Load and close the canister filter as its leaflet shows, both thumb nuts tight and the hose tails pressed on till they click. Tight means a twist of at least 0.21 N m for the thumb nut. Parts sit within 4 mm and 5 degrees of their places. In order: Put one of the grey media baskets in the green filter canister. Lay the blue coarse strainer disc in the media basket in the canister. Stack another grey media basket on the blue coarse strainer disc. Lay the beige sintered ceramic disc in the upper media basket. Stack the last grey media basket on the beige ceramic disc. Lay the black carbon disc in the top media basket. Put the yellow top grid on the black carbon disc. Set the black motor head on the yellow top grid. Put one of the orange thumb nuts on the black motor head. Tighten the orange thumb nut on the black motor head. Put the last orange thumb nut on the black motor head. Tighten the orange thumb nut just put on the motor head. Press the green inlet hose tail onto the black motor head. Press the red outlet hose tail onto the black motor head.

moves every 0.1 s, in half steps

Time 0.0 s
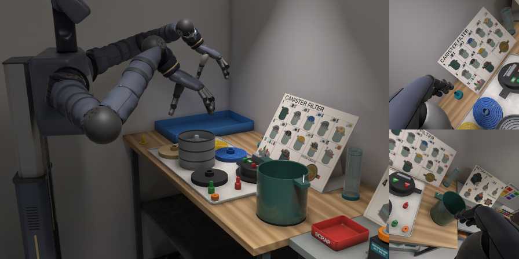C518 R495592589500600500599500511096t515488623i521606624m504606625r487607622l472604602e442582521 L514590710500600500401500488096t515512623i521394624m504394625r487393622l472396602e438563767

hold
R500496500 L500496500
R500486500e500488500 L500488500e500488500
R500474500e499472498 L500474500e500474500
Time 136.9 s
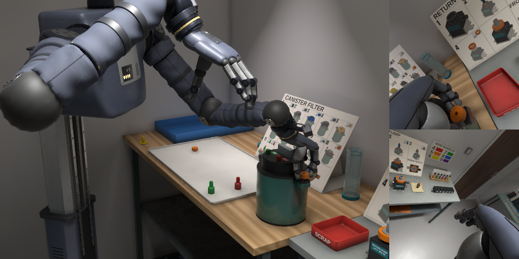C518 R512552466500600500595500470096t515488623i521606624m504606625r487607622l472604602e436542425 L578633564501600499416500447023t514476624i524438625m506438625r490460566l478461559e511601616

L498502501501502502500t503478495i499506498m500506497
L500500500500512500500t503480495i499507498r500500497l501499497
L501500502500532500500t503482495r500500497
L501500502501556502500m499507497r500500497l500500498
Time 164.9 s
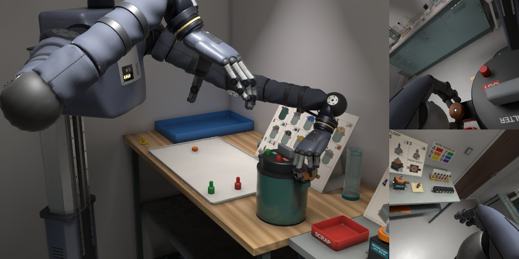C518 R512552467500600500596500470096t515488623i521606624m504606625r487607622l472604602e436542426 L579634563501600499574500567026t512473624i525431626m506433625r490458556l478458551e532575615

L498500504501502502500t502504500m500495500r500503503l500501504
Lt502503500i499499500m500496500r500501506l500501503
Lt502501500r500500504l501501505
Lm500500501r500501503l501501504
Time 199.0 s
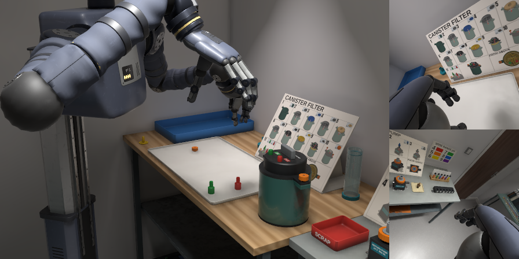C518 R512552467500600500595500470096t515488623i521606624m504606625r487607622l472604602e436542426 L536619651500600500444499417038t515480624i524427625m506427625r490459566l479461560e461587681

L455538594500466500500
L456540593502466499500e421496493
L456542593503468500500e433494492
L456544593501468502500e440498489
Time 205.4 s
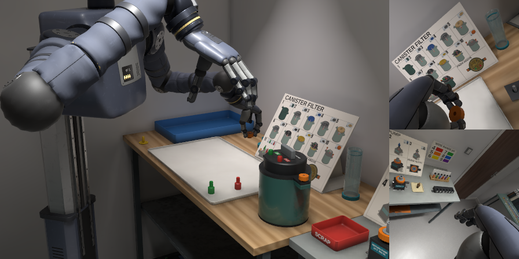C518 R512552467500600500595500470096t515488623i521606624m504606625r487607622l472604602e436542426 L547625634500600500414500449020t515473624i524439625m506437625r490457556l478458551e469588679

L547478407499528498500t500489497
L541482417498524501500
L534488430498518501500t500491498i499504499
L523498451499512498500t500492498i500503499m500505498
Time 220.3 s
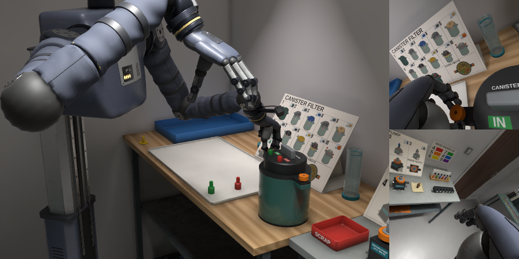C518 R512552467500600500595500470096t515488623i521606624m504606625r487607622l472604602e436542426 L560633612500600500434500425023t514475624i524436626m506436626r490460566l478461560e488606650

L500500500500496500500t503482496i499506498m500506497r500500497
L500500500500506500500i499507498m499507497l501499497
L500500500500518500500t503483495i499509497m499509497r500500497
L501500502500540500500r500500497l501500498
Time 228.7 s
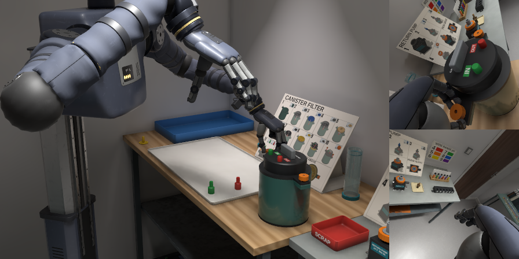C518 R512552467500600500595500470096t515488623i521606624m504606625r487607622l472604602e436542426 L560633612501600500413500549024t516474624i524434625m506435625r491460557l478459552e486574684

Lt499504500i500496500m500496500
Li500496500m500496500r499501502l500500502
Lr499499505l500501503
L500500500500488500500m500498500r499499505
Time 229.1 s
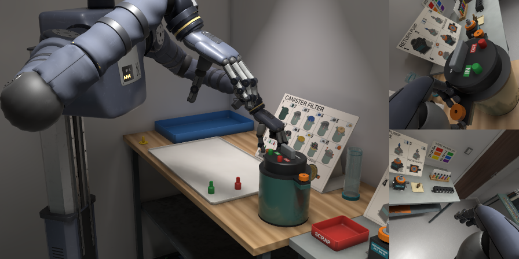C518 R512552467500600500595500470096t515488623i521606624m504606625r487607622l472604602e436542426 L560633612501600500412500548032t515477624i524430625m506430625r490460561l478460554e486574684

L498500501500472500500r500501503l501502503
L497500500500450500500r500501503l501501503
L500500500500432500500r500500502e491566459
L502500499500420500500t500499500r500500502l501500502
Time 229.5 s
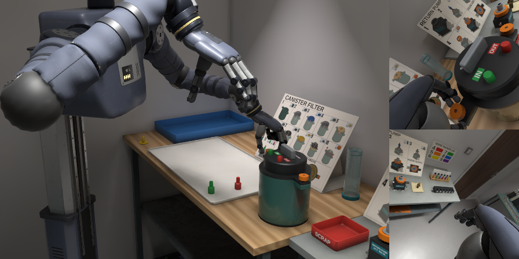C518 R512552467500600500595500470096t515488623i521606624m504606625r487607622l472604602e436542425 L560633613500600500400500509033t515478624i524430625m506430625r490460564l479461558e483583679

L502500499500414500500r500500502
L502500499500414500500l500500501
L502498499503416500500t500496500i499504500m500503500l500499501
L499500498503422500500t500495500i499510500m500510500
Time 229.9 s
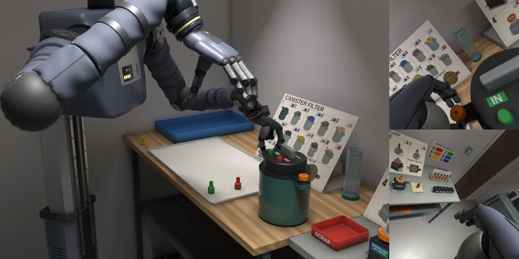C518 R512552467500600500595500470096t515488623i521606624m504606625r487607622l472604602e436542426 L560633612500600500415500448028t515475624i524432625m506431625r490460566l479461559e485600661

L499500498500434500500t500495500i500505500e524536427
L500500500500452500500t500501500i500505500m500504500
L500500500503472500500t501496499i500502499m500500499
L500500500501486502500t502489497i499505498m500503498r500499498l500500498
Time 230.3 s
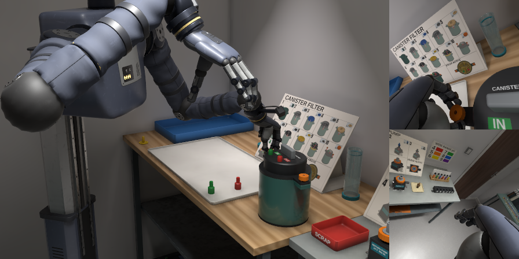C518 R512552467500600500595500470096t515488623i521606624m504606625r487607622l472604602e436542426 L560633612500600500435500424023t514474624i524436625m507436625r490460566l479461559e488606650

L499500498500496500500t503482495i499507497m499506497r500500497
L500498500500508500500t503482495i499508498m499507497r500500497l501500497
L500498500500520500500r500500497
L501498502500540500500t503484496r500500497l501499498
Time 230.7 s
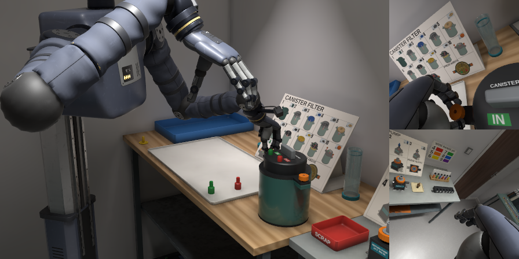C518 R512552466500600500595500470096t515488623i521606624m504606625r487607622l472604602e436542426 L560633612500600500428500431020t515472624i524437625m506437624r490460562l479461556e488605651

L501498502500560500500t502484496r500500497l500500498
L501498502500576500500r500500497l500500498e481448586
L501500502500586500500
L500500500500590500500t500484495i498509497m500506498r500499497l500499498
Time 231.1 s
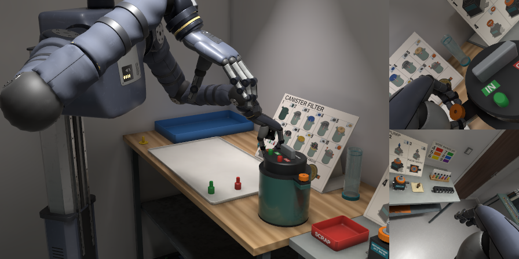C518 R512552467500600500595500470096t515488623i521606624m504606625r487607622l472604602e436542425 L560634612500600501402500482020t516472624i524437625m506437624r490460559l479460554e484595667

L500498500499590498500
L500500500497582500500
L501498502498570501500r500499499l500499499
L501498502500552500500
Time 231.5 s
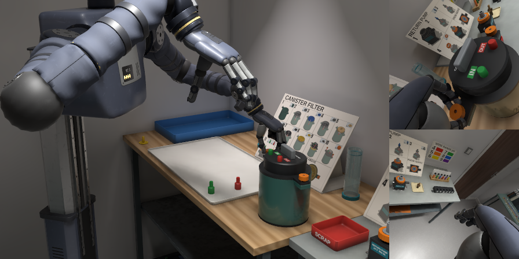C518 R512552467500600500595500470096t515488623i521606624m504606625r487607622l472604602e436542425 L560633612500600501407500538020t516472624i524436625m506437625r490459557l478459552e484578681

L501498502499534498500t500488497i499507498m500505498
L501498502497518500500t500496499i500502499m500502499
L500498500500508500500t500501500i500499500m500499500r500501500l500501501
Lt499502500i500498500m500497500
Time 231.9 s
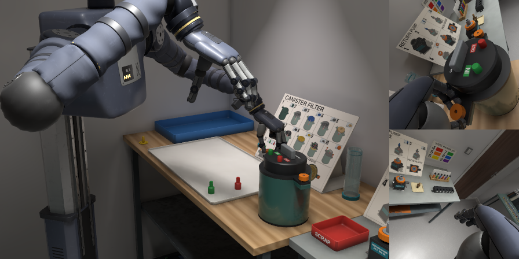C518 R512552467500600500595500470096t515488623i521606624m504606625r487607622l472604602e436542425 L560633612501600500413500549023t517473624i524435625m506436625r490459557l478459552e486573684

L500500500t499503500i500497500m500496500
Lt499504500i500496500m500496500
Lt500503500m500497500
L498500501498498501500t500501500i500497500m500497500r500500503l501501502
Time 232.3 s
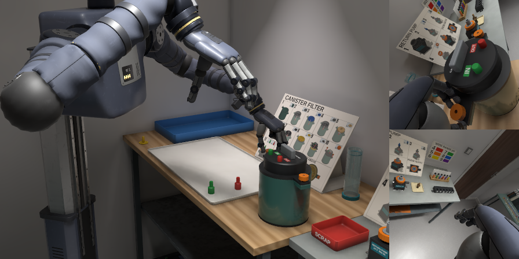C518 R512552467500600500595500470096t515488623i521606624m504606625r487607622l472604602e436542426 L560633612501600500413500549031t516477624i524431625m506432625r490460557l478460553e486573684

L498500501498488501500r500501504l501501504
L500500500500474500500t499500500r500500507l500501503
L499500498500450500500
L500500500500430500500l500500502
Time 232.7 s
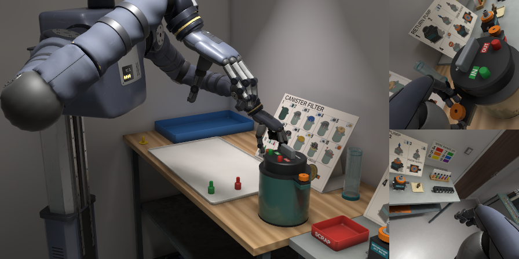C518 R512552467500600500595500470096t515488623i521606624m504606625r487607622l472604602e436542426 L560633612500600499403500523032t515477624i524429625m506430625r491460564l478461556e484579681

L499500498502420499500r500500502
L502500499502416499500e506582427
L502500499500414500500l500500502
L502500499501414502500t500496500i500504500m501503501
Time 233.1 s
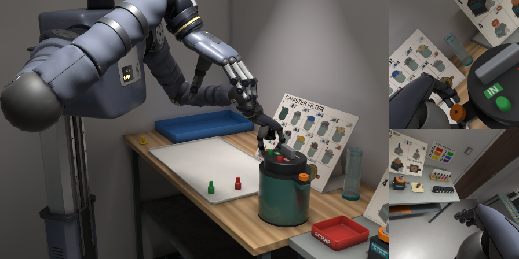C518 R512552467500600500595500470096t515488623i521606624m504606625r487607622l472604602e436543426 L560633613500600499408500461032t515477624i524430625m506430625r491460566l478461559e484596667

L499500498501422502500t500492500i500508500m501507501
L499498498503434500500t500495499i499503499m500502499l501500500
L500498500503452500500t501490498i499504499m500503498r500500497l501500498
L503500500500470500500t502484495i499506498m499504497
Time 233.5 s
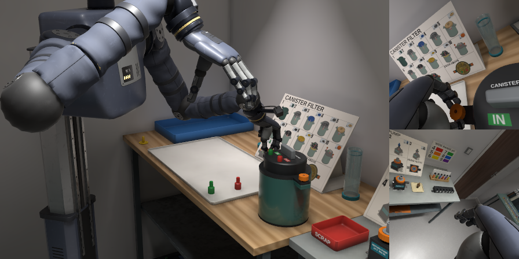C518 R512552466500600500595500470096t515488623i521606624m504606625r487607622l472604602e436543426 L560633612500600500433500426022t513472624i524435625m506435624r491460564l479461558e488606651

L503500500500486500500m500505498r500500497l501500497
Lt504484495i499507498m500506498r500500497
L504500502500508500500t504485496l500500498
L504500502500520500500r499500497l500500498e497486525
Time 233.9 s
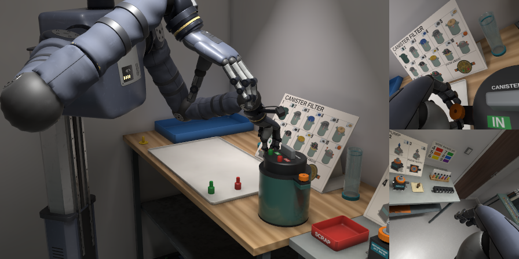C518 R512552466500600500595500470096t515488623i521606624m504606625r487607622l472604602e436543426 L560634612500600500433500426020t513471624i524435625m506436624r491460561l479461555e488607649

L503498500500540500500t504485496l500500498
L503500500500560500500r500499497l500499498
L503500500500578500500
L503500500500588500500t502486496m500503499r500499498l500499498e483432598
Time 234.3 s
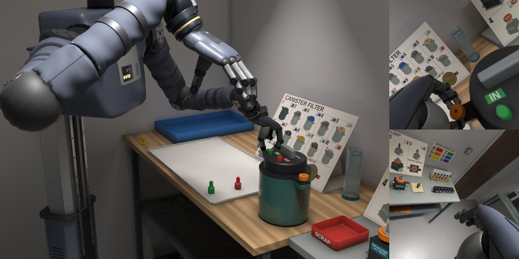C518 R512552467500600500596500470096t515488623i521606624m504606625r487607622l472604602e436542425 L560634612500600501406500465021t515471624i524435625m506436624r490459558l479460553e485600662

L503500500500592500500t502484495m500504499
L502500499500592500500r499499499l500499499
L502500499497584500500l500499499
L502498499497572500500t501485496r500499499
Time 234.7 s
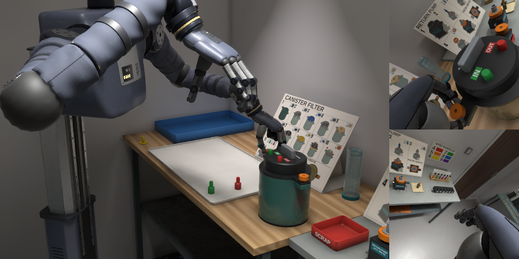C518 R512552467500600500595500470096t515488623i521606624m504606625r487607622l472604602e436542425 L560633613500600501404500528020t515471624i524435625m506436624r490458557l478459551e484582679

L502498499499552498500
L502498499499534498500t501489497i499506499m500503499r500499499
L500498500498518501500t500496499i500502500m500501500r499500500
L500500500498508501500t500501500i500499500m500499500
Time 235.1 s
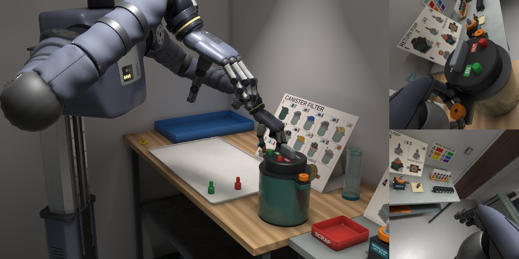C518 R512552467500600500595500470096t515488623i521606624m504606625r487607622l472604602e436542426 L560633613500600500413500548022t515472624i524434625m506436624r490458556l478458551e486573684

Lt500502500i500498500m500498500r500501501
Lt500503500i500497500m500496500
Li500497500m500497500
Li500499500
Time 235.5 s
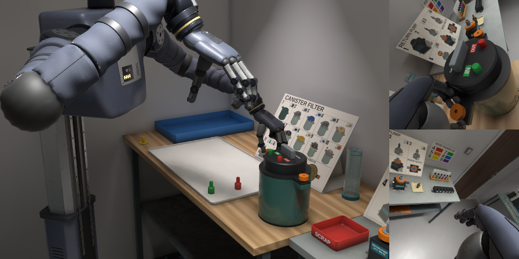C518 R512552467500600500595500470096t515488623i521606624m504606625r487607622l472604602e436542425 L560633612500600500413500549028t515475624i524431625m506432624r490459557l478458551e486573684

L500500500500498500500t500501500i500499500m500498500r500500503l500501504
L500500500500488500500t500501500i500499500m500498501r500501504l500501503
L499500498500474500500t500501500m500498501r500499505l501502506
L499500498501452502500i500499500r500500505
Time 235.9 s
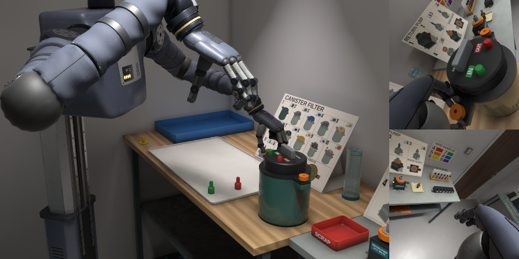C518 R512552467500600500595500470096t515488623i521606624m504606625r487607622l472604602e436542426 L560634612500600500407500536031t515476624i524430625m506430625r490459562l478460556e485576683

L500500500502430499500t500501500r500501504l500500503
L500500500502418499500r500501503l500500502
L500498500500414500500
L502498499500414500500e514574418
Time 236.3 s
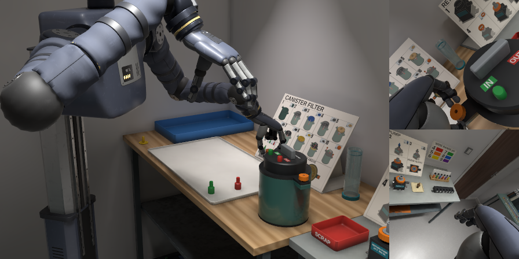C518 R512552467500600500595500470096t515488623i521606624m504606625r487607622l472604602e436542425 L560633612500600499403500476032t515477624i524430625m506430625r490460566l478461559e483593671

L502500499503414500500t500497500i500504500m500504500
L502500499503422500500t500490500i500510500m500505500
L499500498500434500500i500505500m500505500
L499500498500452500500t501502500i500505500m500505500
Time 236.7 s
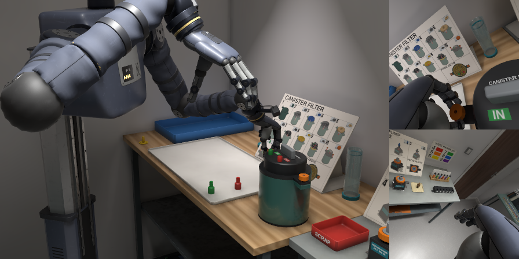C518 R512552466500600500595500470096t515488623i521606624m504606625r487607622l472604602e436542426 L560633612501600499429500430023t513473625i524435626m506435625r490460566l478461559e487605653

L501500502503470500500i499500500m500505500
L501500502501486502500t502494499i499503499m500502499
L500500500500498500500t501485497i499506498m500504498r500500498l501500499
L499500498500508500500t502480495i499509497m499506496r500500497l501500497
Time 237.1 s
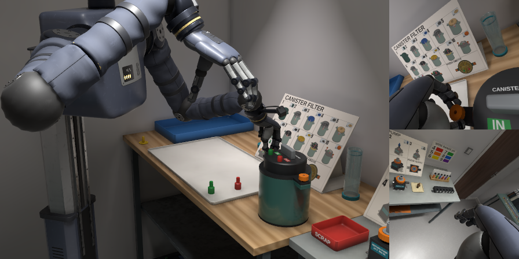C518 R512552467500600500595500470096t515488623i521606624m504606625r487607622l472604602e436542425 L560633612500600500435500424021t515473624i524437625m507436625r490460565l479461558e488606649

L500500500500518500500t502484496i499507498m499506497r500500497
L501500502500540500500t501488497i499506498m500505498r500500497l501500497e492478547
L501500502500560500500r500500497
L500500503500576500500t501486496i499507498r500500497l500500498
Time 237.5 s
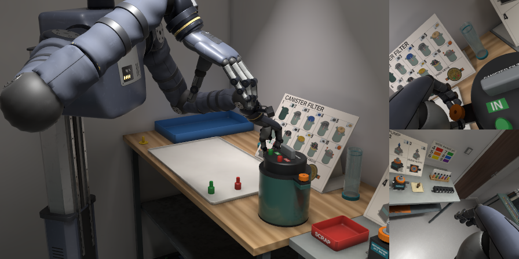C518 R512552466500600500595500470096t515488623i521606624m504606625r487607622l472604602e436543426 L560634612500600500413500450021t515472624i524437625m506436625r490460561l479461555e486602658

L500500503500586500500t501485496m500506498r500500497l500500498
L501500502500592500500t501483495i499508497m499507497l500500498e487416594
L500500500500590500500t501482495i499509497r500499498l500499498
L501500502498582501500
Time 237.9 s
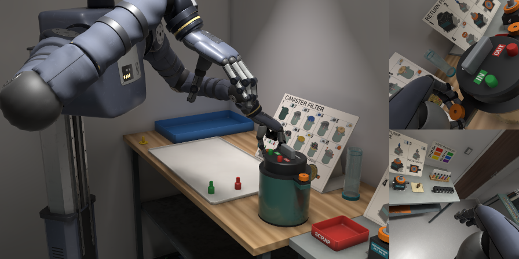C518 R512552467500600500595500470096t515488623i521606624m504606625r487607622l472604602e436542425 L560634612500600501401500514020t515472624i524437625m506437625r490460558l479460552e484586676

L501498502497572500500r500499499l500499499
L501498502499552498500
L501498502499534498500t501487496i499507498m500505498r500499499
L501498502500518500500t500496499i499502499m500502499r499500500
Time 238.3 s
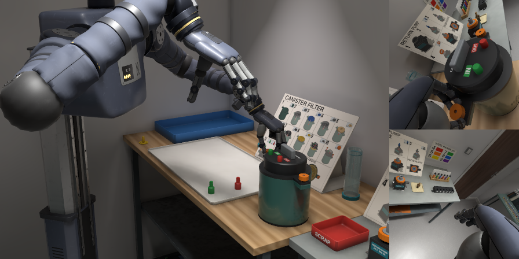C518 R512552467500600500595500470096t515488623i521606624m504606625r487607622l472604602e436542425 L560633612500600500412500547020t516472624i524436625m506437624r490459557l478459552e486574684

L500500500500508500500t500501500i500499500m500499500r500501500
L500500500t500502500i500498500m500498500
Lt500503500i500497500m500497500
Lt500504500i500496500m500496500
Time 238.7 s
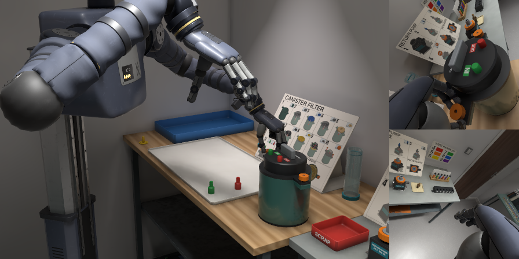C518 R512552467500600500595500470096t515488623i521606624m504606625r487607622l472604602e436542425 L560633612500600500413500549026t516475624i524433625m506434625r490460557l478459552e486573684

Lr500500501l500500501
L500500500500498500500i500498500m500497500r500500503l501502503
L500500500500488500500i500499500r500501504l500501505
L500500500500474500500r499499505
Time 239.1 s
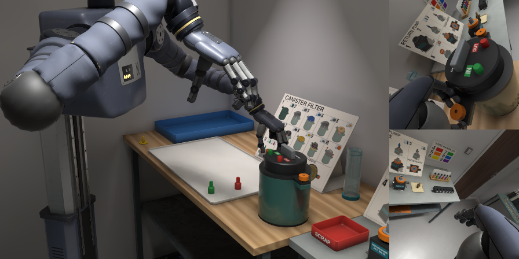C518 R512552467500600500595500470096t515488623i521606624m504606625r487607622l472604602e436542426 L560633612500600500410500543032t516477624i524430625m506430625r490460561l478461555e486574684

L499500498500452500500m501499501r500499504l500500502
L499500498500430500500t500499500i499499500r500499503l500500502
L500500500500418500500r500500502
L500498500500414500500r500500502l501500502
